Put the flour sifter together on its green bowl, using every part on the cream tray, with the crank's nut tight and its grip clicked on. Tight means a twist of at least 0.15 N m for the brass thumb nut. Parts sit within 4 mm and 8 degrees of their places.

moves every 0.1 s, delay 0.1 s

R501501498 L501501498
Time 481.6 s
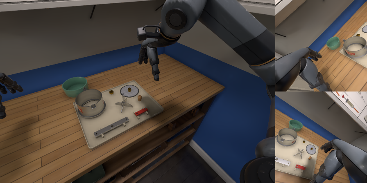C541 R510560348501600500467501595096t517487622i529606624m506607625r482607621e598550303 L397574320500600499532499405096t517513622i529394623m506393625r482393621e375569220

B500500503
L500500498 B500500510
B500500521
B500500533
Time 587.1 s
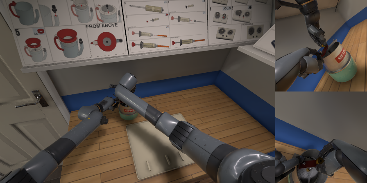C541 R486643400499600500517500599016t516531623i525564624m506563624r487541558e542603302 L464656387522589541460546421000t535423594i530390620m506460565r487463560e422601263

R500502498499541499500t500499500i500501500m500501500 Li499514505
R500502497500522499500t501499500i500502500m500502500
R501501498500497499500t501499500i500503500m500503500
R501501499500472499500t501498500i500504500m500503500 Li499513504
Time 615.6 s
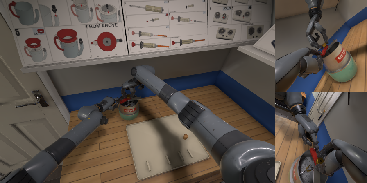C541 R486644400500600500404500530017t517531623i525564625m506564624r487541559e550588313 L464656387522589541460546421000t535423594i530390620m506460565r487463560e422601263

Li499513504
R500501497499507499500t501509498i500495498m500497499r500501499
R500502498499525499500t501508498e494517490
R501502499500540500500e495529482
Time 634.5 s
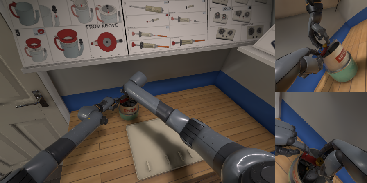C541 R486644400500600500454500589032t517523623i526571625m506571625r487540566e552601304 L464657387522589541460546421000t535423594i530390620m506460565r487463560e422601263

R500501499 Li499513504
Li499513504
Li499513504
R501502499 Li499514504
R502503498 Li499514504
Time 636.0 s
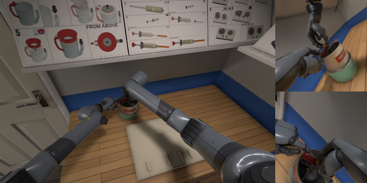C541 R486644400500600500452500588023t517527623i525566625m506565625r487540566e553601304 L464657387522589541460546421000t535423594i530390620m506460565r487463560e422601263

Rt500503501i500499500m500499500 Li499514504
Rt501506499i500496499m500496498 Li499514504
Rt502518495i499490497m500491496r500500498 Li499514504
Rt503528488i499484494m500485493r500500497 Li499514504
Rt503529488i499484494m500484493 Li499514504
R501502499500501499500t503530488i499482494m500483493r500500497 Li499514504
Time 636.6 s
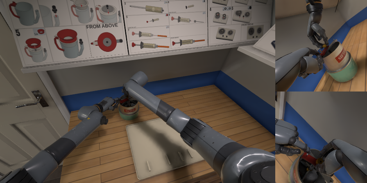C541 R485644400500600500452500588015t517531623i525563625m506562624r487540564e553601304 L464657387522589541460546421000t535423594i530390621m506460565r487463560e422601263

R501501499500506499500r500500497e489493506 Li499514504
R501502499500511500500 Li499514504
R501502500500513500500t504530487r500500497 Li499514504
R501502499499513500500 Li499514504
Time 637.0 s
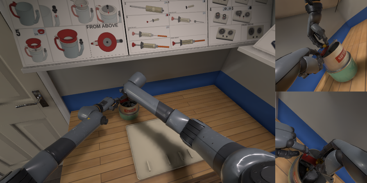C541 R485644400500600500462500593015t516530623i525561625m506562625r487540561e552601304 L464657387522589541460546421000t535423594i530390620m506460565r487463560e422601263

R501502499499513500500 Li499514504
R501502500500513500500t506531487i499484494r500501498 Li499514504
R502502500500513499500 Li499514504
R502502500499513499500 Li499514504
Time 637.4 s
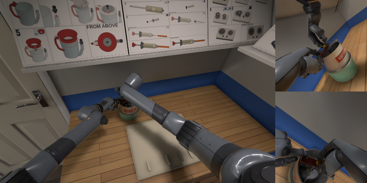C541 R485644400500600500481500598015t513530623i525560625m506562625r487541558e549602303 L464657387522589541460546421000t535423594i530390620m506460565r487463560e423601263

R502503500499514500500t509531487i499486494r500501499 Li499514504
R502503499500513500500 L503508493i499514504
R503502499500509500500 Li499514504
R501501499500498500500t511532487i499487495m500483492r500501499 Li499514504
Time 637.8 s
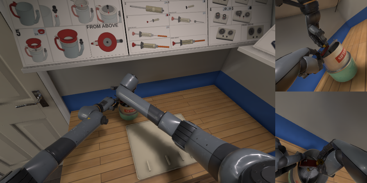C541 R485644400500600500500500600015t512529623i525560624m506562625r487542557e545602303 L464657387522589541460546421000t535423594i530390620m506460565r487463560e423601263

Li499514504
Li499514504
Li499514504
Li499514504
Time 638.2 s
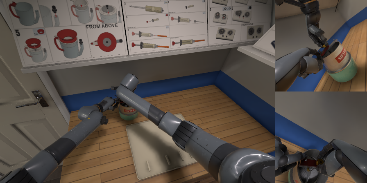C541 R485644400500600500496500600015t514529623i525560624m506562625r486543556e545603303 L464657387522589541460546421000t535423594i530390621m506460565r487463560e422601263

R501501500499499500500t511532487 Li499514504
R501502499499496500500 Li499514504
R501502499500493501500 L504507493i499514504
R501502499500492501500 L504502493i499514504
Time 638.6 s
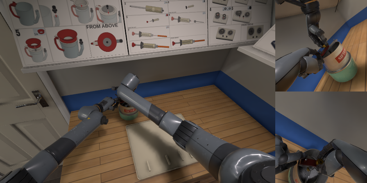C541 R485644400500600500491500600015t515529623i525560624m506562625r486543556e546602303 L464657387522589541460546421000t535423594i530390621m506460565r487463560e423601263

R501502499500493500500 L503498493i499514504
R500501499500496500500 L503498494i499513504
Li500511503
Li500509502
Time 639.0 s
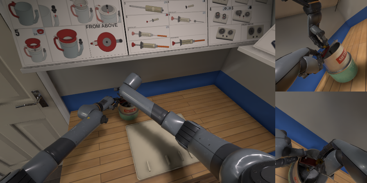C541 R485644399500600500482500598015t517529623i525560624m506560624r486543556e548603302 L464655387521589539460545420000t535423594i529395623m506460565r487463560e422601262

Li500509502
Rt506524492i499490497m500490495 L502502493i500508502
Rt502507498i500497499m500497499 L503501494i500507502
R500501499500500500500t500499500i500501500m500501500 L503500495i500506502
R501501499t500499500i500501500m500501500 L504498496i500505502
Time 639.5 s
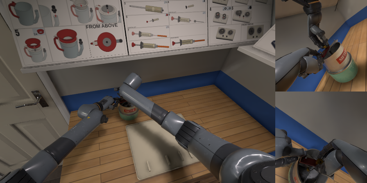C541 R485644400500600500482500598017t517528623i525561625m506561625r486543556e548603303 L464655387521590539460544420000t535423594i529396623m506460565r487463560e422601262

Rt501499500i500502500m500502500 L503496496i500505501
R500500498t501499500i500502500m500502500 L502490496i500503501
R500498498t501497500i500504500m500504500 L500483496i501501500
R501489497t500494500i501508500m500509500r500498504 L495478495i501493498
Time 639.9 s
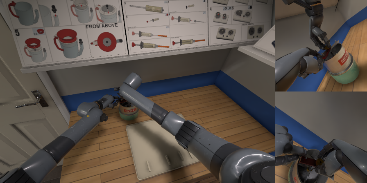C541 R485644399500600499482500598021t517525624i525563625m506563625r486543556e548602302 L464652387520590539459544420000t535423594i528400624m506460565r487463560e421600262

R504482496t500498500i500504500m500504500r500499505 L486476492i501492497
R514481490500501500500t500497500i501506500m500506500r500499505 L475479488500500500500i501492497
R525485483t500500499i500503500m500502500r500499506 L467483485
R535494477500501500500t500498500i500504500m500504500r500499505 L465485484i500497499
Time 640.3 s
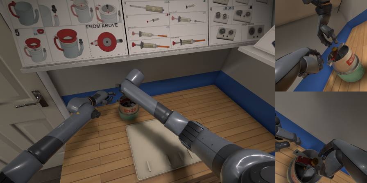C541 R490637397500600500483500599032t517522624i526570625m506570625r487541561e552603302 L454642385520590539459544420000t535423594i529392621m506460565r487463560e413598259

R543502474500502500500r500499504 L467486485
R547508472i500502500m500502500 L472489487
R547510472499502500500t500499500i500502500m500502500r500500501e533508479 L478491489500500500500
R546512472 L483493491
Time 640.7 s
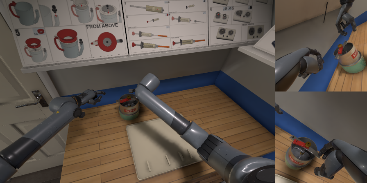C541 R508638386499600500485500599037t517520624i526573625m506573625r487540566e567610293 L440637380520590539459544420000t535423594i530390621m506460565r487463560e401594253

R546514473500502500500t500499500 L489495493
R545516473500502499500 L495498495
R544517473 L500499497
R544518473499501500500
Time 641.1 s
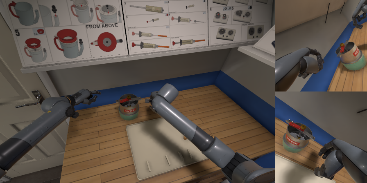C541 R527643375500600500488499599039t517519624i526574625m506575625r487540566e583613278 L435635378520590539459544420000t535423594i530390621m506460565r487463560e397591251

R543518474499502500500
R542519474500502500500
R543520474500502500500
R542520474500502500500
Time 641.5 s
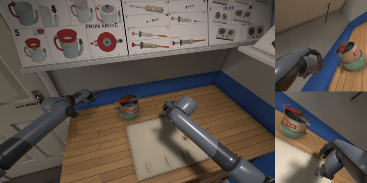C541 R544650365499600500490500599039t517519624i526574625m506575625r487540566e594612261 L435635379520590539459544420000t535423594i530390621m506460565r487463560e397591251

R542520474500502499500
R542521475 L502500497
R538520477500502500500e511491482
R530521482e506494489
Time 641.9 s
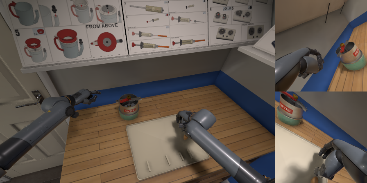C541 R565660353500600500493500600039t517519624i526574625m506575625r487540566e602609244 L435635379520590539459544420000t535423594i530390621m506460565r487463560e397591251

R522522487
R512521492
R505517496
R501509498
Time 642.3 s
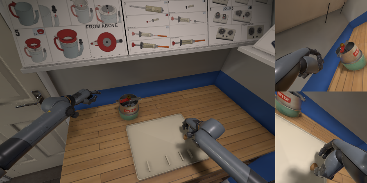C541 R573669349500600500494500600039t517519624i526574625m506575625r487540566e604606237 L435635379520590539459544420000t535423594i530390621m506460565r487463560e397591251

hold
hold
hold
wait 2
R500500498 L500500498
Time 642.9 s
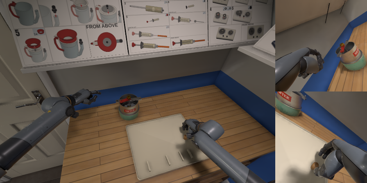C541 R573670348500600500494500600039t517519624i526574625m506575625r487540566e603607237 L435635379520590539459544420000t535423594i530390621m506460565r487463560e397591251

hold
R500500498
hold
hold
R501506497500501500500
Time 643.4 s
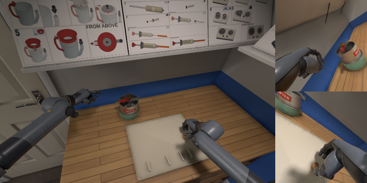C541 R573670348500600500494500600039t517519624i526574625m506575625r487540566e603607237 L435635379520590539459544420000t535423594i530390621m506460565r487463560e397591251

R502512496t500501500m500499500
R502515497i500499500
R501516498i500499500
R501514498t500505500i500498500m500498500
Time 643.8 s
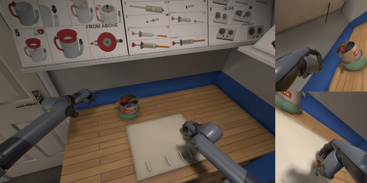C541 R573675348500600500495500600038t517520624i526574625m506574625r487540566e602608236 L435635379520590539459544420000t535423594i530390621m506460565r487463560e397591251

R500511498t500501500i500499500m500499500
hold
R500502499
R501501499
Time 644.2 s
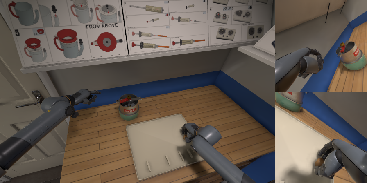C541 R573678347500600500495500600035t517521624i526573625m506573625r487540566e601610236 L435635379520590539459544420000t535423594i530390621m506460565r487463560e397591251

Rt500505500i500495500m500495500
Rt500505500
Rm500495500
Rt500504500i500495500m500494500
Rt500504500i500495500m500495500
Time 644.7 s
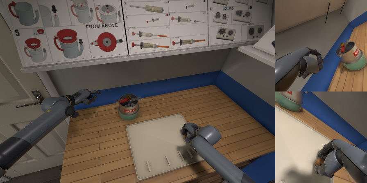C541 R573678347500600500495500600026t517525624i525568625m506568625r487540566e600610236 L435635379520590539459544420000t535423594i530390621m506460565r487463560e397591251

Rt500504500i500495500m500494500
Rt500499500i500495500m500499500
Rt500505499i500498500m500497499
Rt501513496i500495498m500494497r500500498
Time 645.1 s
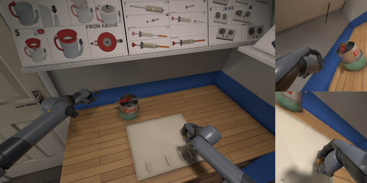C541 R573678347500600500495500600020t517527624i525564625m506564625r487540566e600610236 L435635379520590539459544420000t535423594i530390621m506460565r487463560e397591251

Rt502522493i499492497m500491496r500500497
Ri499491497m500491496
R500501498t502520494i499490497m500490496r500500497
Rr500500497
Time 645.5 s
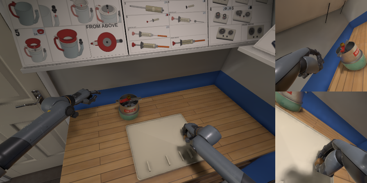C541 R573678347500600500495500600017t517530623i525564625m506563625r487540564e600610236 L435635379520590539459544420000t535423594i530390621m506460565r487463560e397591251

R500501499
Rr500500497
hold
hold
R500492498r500501498
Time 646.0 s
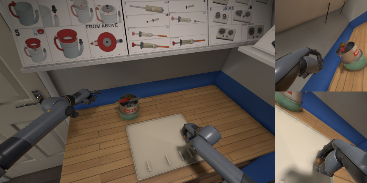C541 R573679347500600500495500600017t517530623i525564625m506563625r487540560e600610236 L435635379520590539459544420000t535423594i530390621m506460565r487463560e397591251

R498482499
R492476502500499500500
R483473506500498500500r500501498
R472473512500497500500
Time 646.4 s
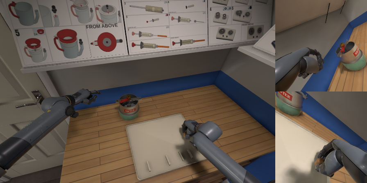C541 R571670349500600500494500600017t517530623i525564625m506563625r487541558e602608237 L435635379520590539459544420000t535423594i530390621m506460565r487463560e397591251

R463476516499496500500
R459477518500496500500
R458477518500496500500
R459478517500496500500
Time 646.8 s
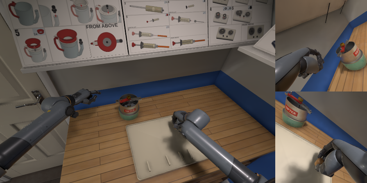C541 R554659356500600500488500599017t517530623i525564625m506563625r486542556e600610246 L435635379520590539459544420000t535423594i530390621m506460565r487463560e397591251

R458478518500495501500
R459480518500495501500
R458480518500496500500
R457481518500496500500
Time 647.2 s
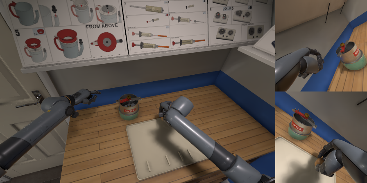C541 R536650365500600500481500598017t517530623i525564625m506563625r486542556e593613262 L435635379520590539459544420000t535423594i530390621m506460565r487463560e397591251

R457481519500495500500
R456481519500495501500
R457482518501496501500
R456483518501496500500
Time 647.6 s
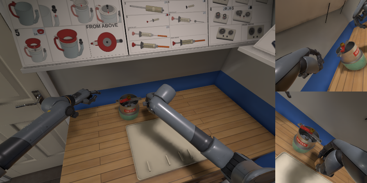C541 R516641374500600499475501597017t517530623i525564625m506563625r486542556e582613278 L435635379520590539459544420000t535423594i530390621m506460565r487463560e397591251

R456485519500495500500
R456486519500495501500
R456488519501495501500
R457490519501496500500
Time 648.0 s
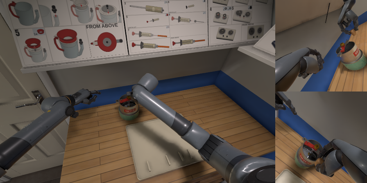C541 R496634383500600499468501595017t517530623i525564625m506563625r486542556e568609292 L435635379520590539459544420000t535423594i530390621m506460565r487463560e397591251

R459493517500496500500
R464496515500496501500
R470500512501497501500
R481506507
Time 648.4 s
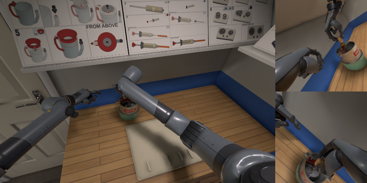C541 R479632391500600499462501593017t517530623i525564625m506563625r486542556e553603302 L435635379520590539459544420000t535423594i530390621m506460565r487463560e397591251

R491510503501499501500
R498508500
hold
hold
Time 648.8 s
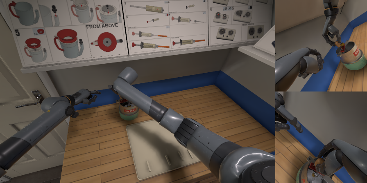C541 R475634393500600499461501592017t517530623i525564625m506563625r486542556e547601304 L435635379520590539459544420000t535423594i530390621m506460565r487463560e397591251

hold
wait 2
R500501497499500500500
R500503496497500501500
R501505497497500502500
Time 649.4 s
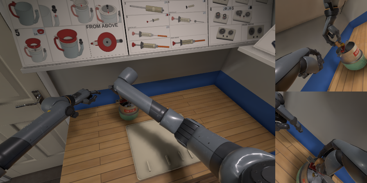C541 R475635393500600499461500592017t517530623i525564625m506563625r486542556e547601304 L435635379520590539459544420000t535423594i530390621m506460565r487463560e397591251

R501506498
R501506498
R501505497
R501506497
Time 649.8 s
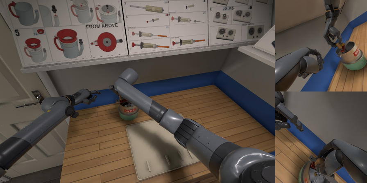C541 R475637393498600496461503592017t517530623i525564625m506563625r486542556e547601303 L435635379520590539459544420000t535423594i530390621m506460565r487463560e397591251

R500506498
R501507498
R500506498 L502500497
hold
